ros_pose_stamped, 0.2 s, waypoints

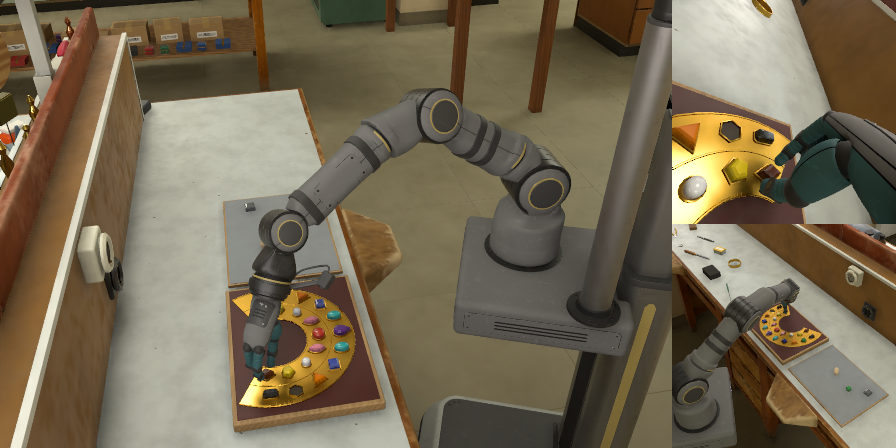R 449 431 34, 0 2 -100, 20 98 2, 10, tips 13 24 105, 13 55 106, 6 37 56. Base. Camera 155 1106 808, 20 -79 -57, -97 -23 -3
pose: {position: {x: 0.4485, y: 0.4314, z: 0.0339}, orientation: {x: -0.102, y: -0.995, z: -0.009, w: 0.001}}
gripper: {position: 0.0096}
thumb: {thumb_x: 0.0126, thumb_y: 0.0237, thumb_z: 0.1047}
index: {index_x: 0.0126, index_y: 0.0549, index_z: 0.1057}
middle: {middle_x: 0.0056, middle_y: 0.0368, middle_z: 0.0555}
base: {forward: 0.0000, left: 0.0000, turn_left: 0.000}

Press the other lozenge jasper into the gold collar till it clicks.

pose: {position: {x: 0.4477, y: 0.4243, z: 0.0461}, orientation: {x: -0.102, y: -0.994, z: 0.035, w: 0.005}}
gripper: {position: 0.0127}
thumb: {thumb_x: 0.0127, thumb_y: 0.0218, thumb_z: 0.1047}
index: {index_x: 0.0123, index_y: 0.0576, index_z: 0.1057}
middle: {middle_x: 0.0056, middle_y: 0.0369, middle_z: 0.0592}
base: {forward: 0.0001, left: -0.0001, turn_left: 0.000}
